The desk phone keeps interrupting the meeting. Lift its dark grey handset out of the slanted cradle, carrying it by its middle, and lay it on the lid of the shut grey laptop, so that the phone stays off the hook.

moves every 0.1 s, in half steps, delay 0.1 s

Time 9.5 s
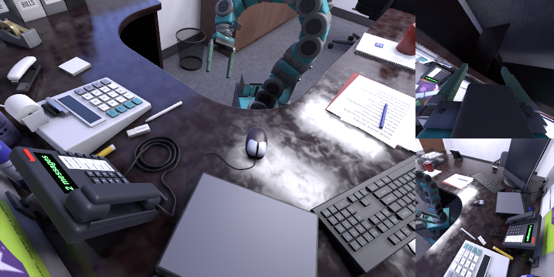C551 R518630432490561421591538517080e579567472

hold
R499502496498494502500e497504520
R498502489495484507500e485508542
R497504481491474515500e472510546
R496504475488468520500e460510534
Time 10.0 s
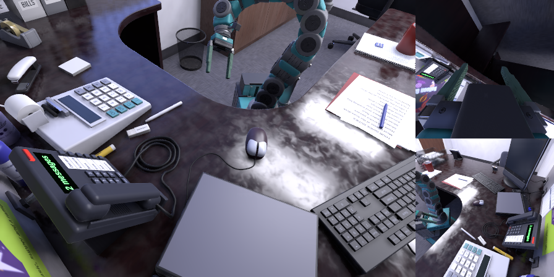C551 R517631430496557418586544526080e576568479

R495500469489464527500e454508519
R496496463491462531500e457508515
R497490459492460535500e462504506
R497484457493460539500e470502507
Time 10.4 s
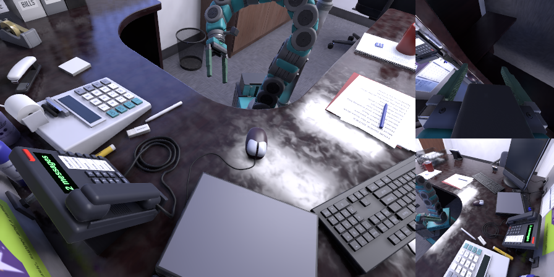C551 R517630423508551415563564544080e566569482

R498476455493464541500e479502515
R498466453493464541500e484498511
R498458453495466544500
R498454451495468544500
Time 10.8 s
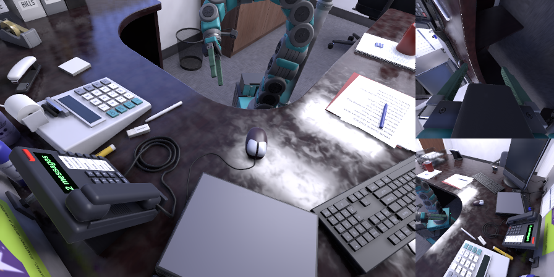C551 R516623413516552416525580554080e562568483

R499448447495470544500
R497442445494472548500
R498438441494474550500
R495438436494476550500
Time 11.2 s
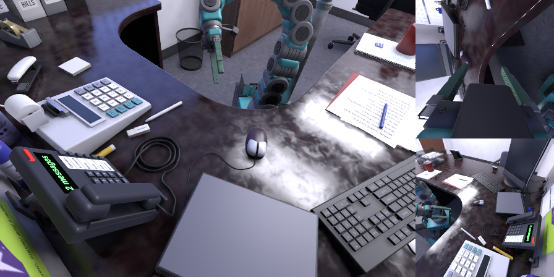C551 R516610401516555418483583552080e561565479

R486442427494478550500e502482464
R480448415494480550500e498484453
R471460400494482550500e487488443
R463474386496484548500e475492431
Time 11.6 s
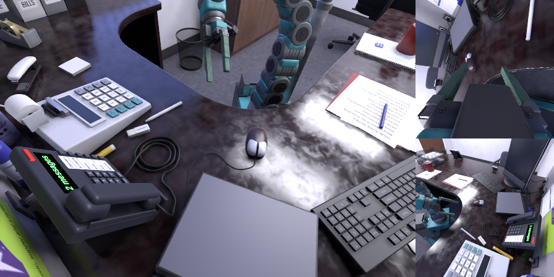C551 R512600386510557418449573545080e560561472

R456482381497486544500e467496421
R454484380499488538500e464498413
R449486382502490535500e461502406
R449478384502492533500e462504404
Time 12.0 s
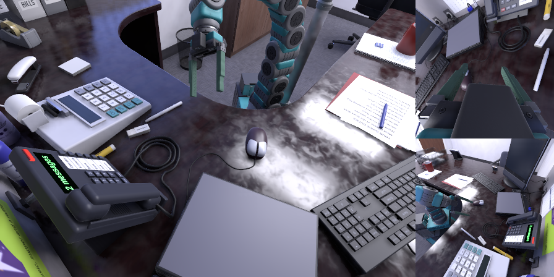C551 R501595356501560420422550537080e550560448

R451476384505496531500e462510400
R453474384505498529500e465518397
R457478381505504531500
R458482379504512533500
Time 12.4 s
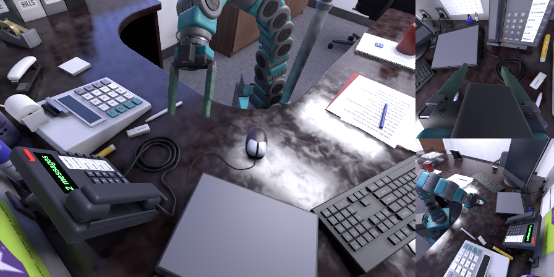C551 R491590331489565424412528537080e541564424

R465478382498522534500
R468476389492532535500
R479478409488534534500
R487482433484532532500
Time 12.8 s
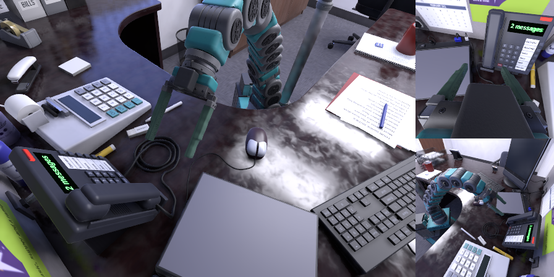C551 R485586307459557429416506554080e542573404

R491488458484528524500
R494490475487522518500
R496494487492514513500
R498498498495506505500
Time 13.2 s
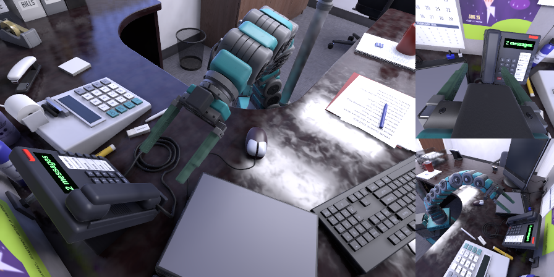C551 R484584300441545433425500566080e551577396

hold
R500496502
R500498500500500500480
R489502496497500504500
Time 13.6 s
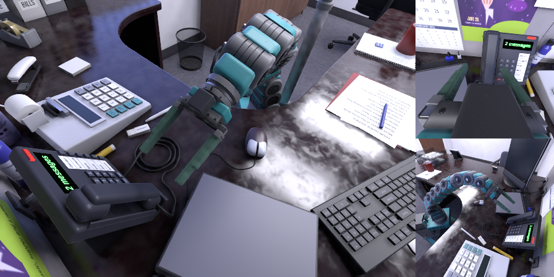C551 R484584300440544433426500567080e552577396

R474508487493502507500
R459518479488502510500
R448524471483502515500
R448526471483502515500
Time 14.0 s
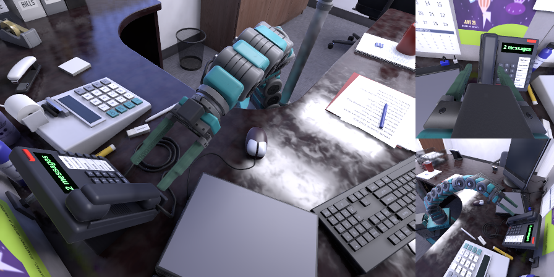C551 R477587296437536431426500568060e551580395

R456524470486500512500
R465522478490500509500
R479518482
R490508490497500504500
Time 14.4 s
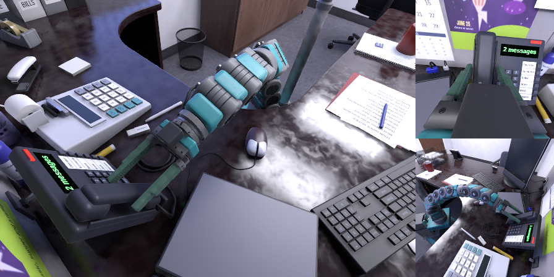C551 R468593289434525429427500568060e546588389

hold
hold
R502496502500500500460
R500498502500500500460
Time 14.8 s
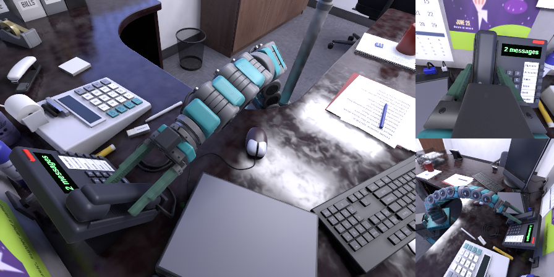C551 R467593289434525429427500568060e545589389

R500498502498500500460
hold
hold
R502498502500500500460
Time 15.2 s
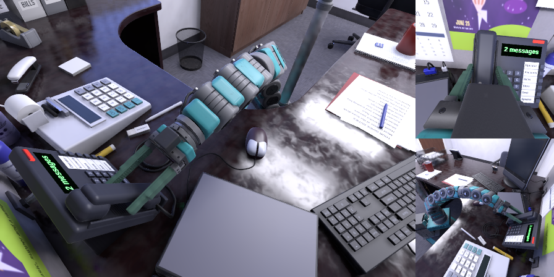C551 R467593289434524429427500568044e546589389

R502498502500500500460
R502498502500500500462
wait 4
R502496502
R502488502e498494500
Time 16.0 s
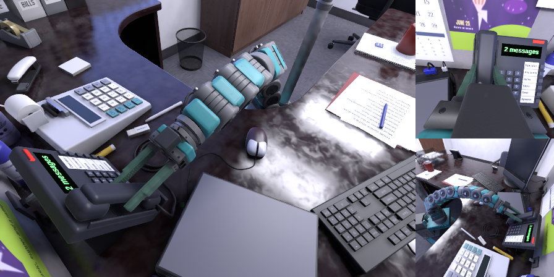C551 R467593289434524429426500568038e546589389

R500472502e496478499
R500456502e494466499
R502452502e494464501
R502452500e496462499
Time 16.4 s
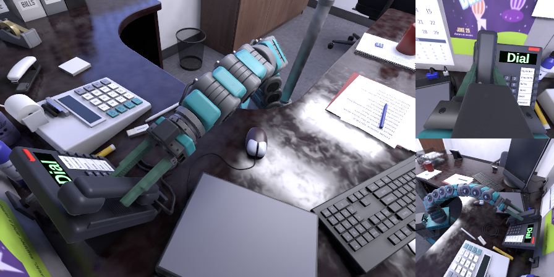C551 R467586289434524429427500568038e544583389

R502456500500500502500e498462498
R504458501e500462498
R502454502e500458500
R502452502e498454500
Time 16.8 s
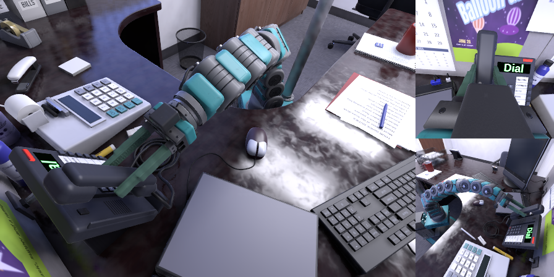C551 R467578288434524429427500568038e544576389

R502458502e502456498
R502472502e507466497
hold
hold
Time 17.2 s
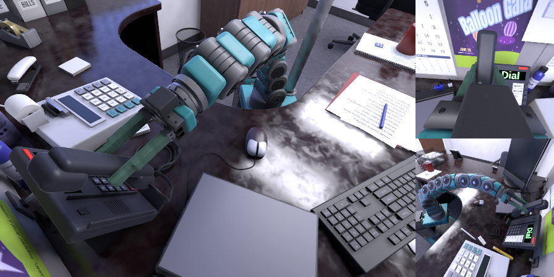C551 R467571288434524429427500568038e545566389

hold
hold
hold
R514504502504494499508
R526510500509488497500
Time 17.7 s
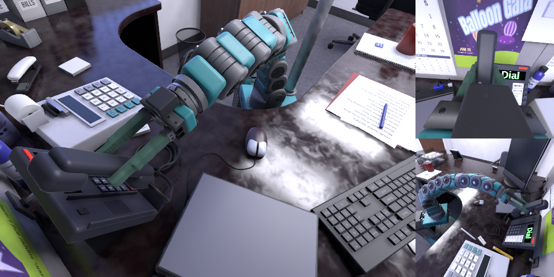C551 R467571289434524429427500568038e545567389

R538512501513484496500
R547514500517480495500
R553522499519476495500
R555526499519474493500
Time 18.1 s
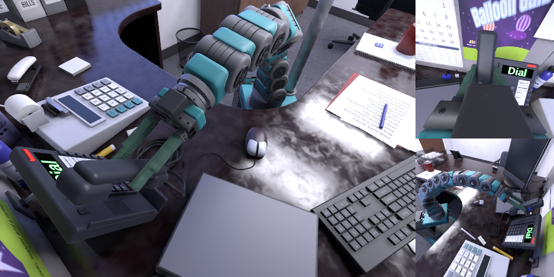C551 R475575288445534423418495557038e548561392

R559528500521474494500
R561526500521472494500
R563528501523472494500
R563530501523472494500
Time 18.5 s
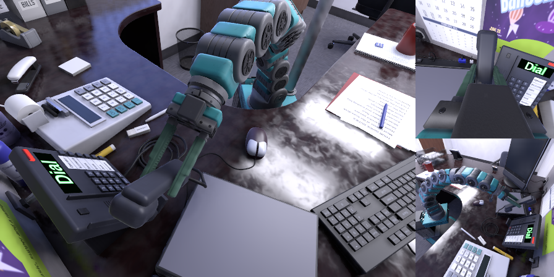C551 R488582288463548421408492538038e547558394

R569536500521472494500
R571540500521472494500
R569538502521472494500
R563538501522472492500e466520486
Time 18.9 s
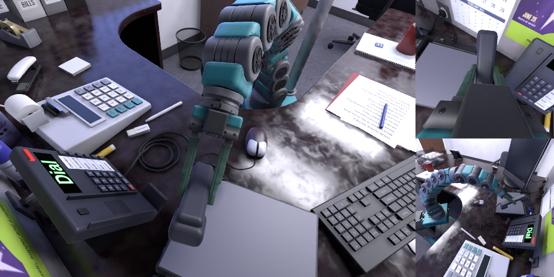C551 R503591287482562424402492516038e545558393

R551536497519476493500
R534536494515480494500
R518532491511486496500
R502534488509490495500
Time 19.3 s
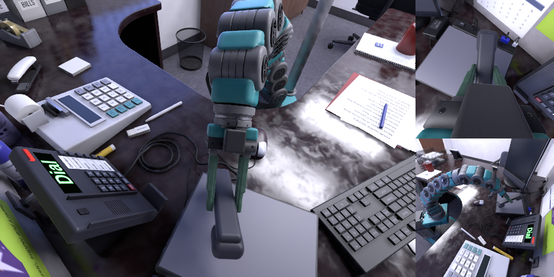C551 R513599286497572431400495498038e538564388

R498524487504494499500
R497520491
R501514494
R501516494
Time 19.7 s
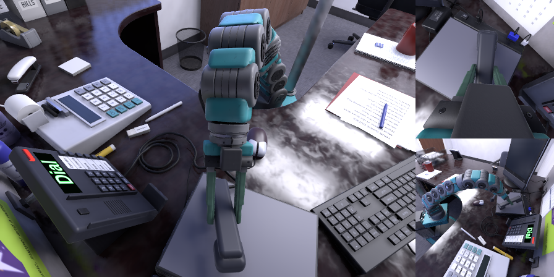C551 R513604283501575433400496494038e534568385

R501518492
R501512494
R501506496
hold
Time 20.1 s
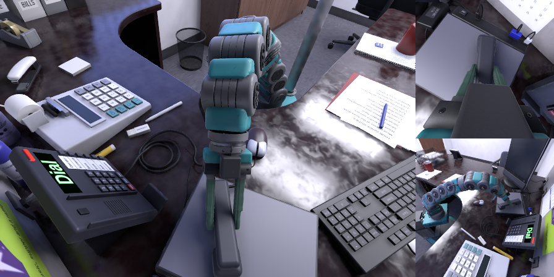C551 R513608282500575434400496495038e534570384

hold
hold
R500498502498500500520
hold
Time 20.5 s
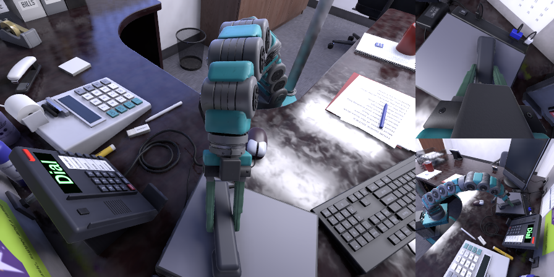C551 R513609281500575434400496495038e534569384

hold
hold
hold
hold
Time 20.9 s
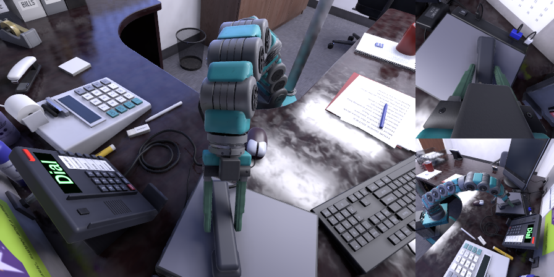C551 R513609281501574433400496494055e534569384

R502496502500500500522
R502480511500500498500
R503462521499500496500
R502444537497500495500
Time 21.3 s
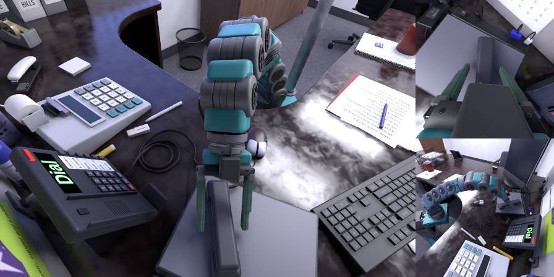C551 R513606283501574433400497495080e534567386

R501434553495500493500
R497436564495500495500
R501442567496500499500
R500458559498500500500
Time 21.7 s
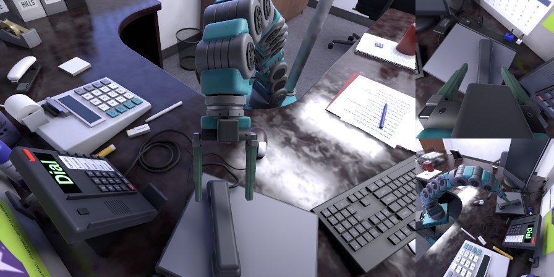C551 R513593294504571430400501495080e539556397

R500468545
R500484524500500500500
hold
hold
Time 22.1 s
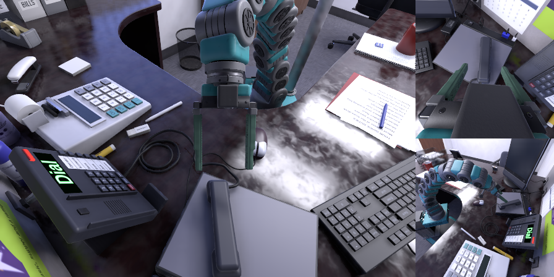C551 R512588302504570429400501495080e542552402

hold
hold
hold
R502496502
hold
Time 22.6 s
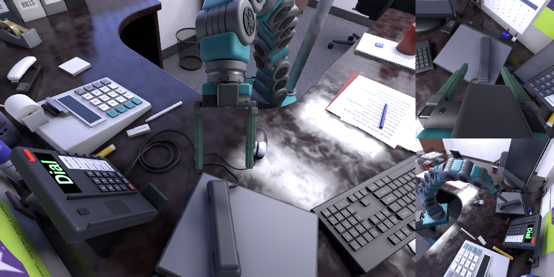C551 R512588302504570429400501495080e542552402

R501496504
hold
hold
hold
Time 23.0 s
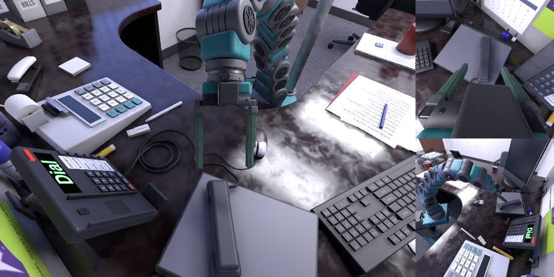C551 R512587303504570429400501495080e542552403

hold
hold
hold
hold
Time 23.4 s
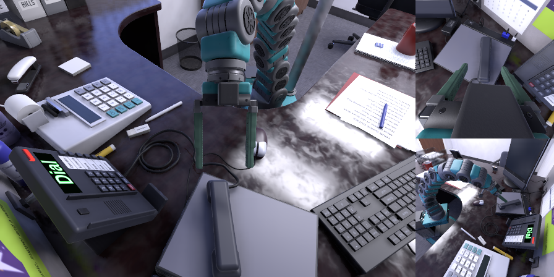C551 R512587302504570429400501495080e542552402

hold
hold
hold
hold
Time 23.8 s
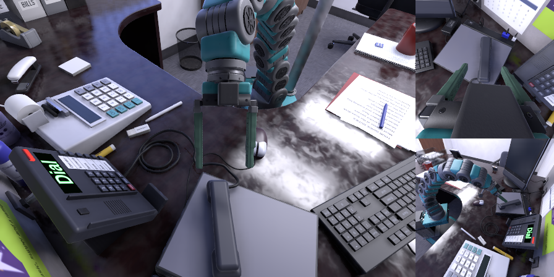C551 R512587302504570429400501495080e542552402

done
